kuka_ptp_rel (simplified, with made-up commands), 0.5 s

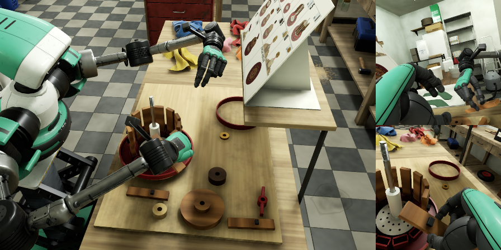R joints 119 58 -91 93 135 -66 -10, 525 -129 170, -33 37 -87, 63 77 9, 12, tips 15 29 124, 16 68 125, 6 45 63, -10 42 57, -22 42 51. L joints 102 30 -56 57 143 -77 -37, 601 53 291, -28 -70 -66, -30 71 -63, 34, tips 15 -22 124, 23 -71 125, 6 -71 125, -10 -40 66, -21 -39 60. Torso joints 153. Base. Camera 652 -749 826, -8 75 -66, 99 10 -1

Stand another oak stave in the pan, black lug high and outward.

R: PTP_REL {A1 7.58, A2 -8.70, A3 -5.71, A4 -5.81, A5 -4.46, A6 9.26, A7 32.34}
R: GRIP(0.0)
L: PTP_REL {A1 -2.66, A2 -5.46, A3 5.09, A4 -2.89, A5 -1.96, A6 1.08, A7 -3.91}
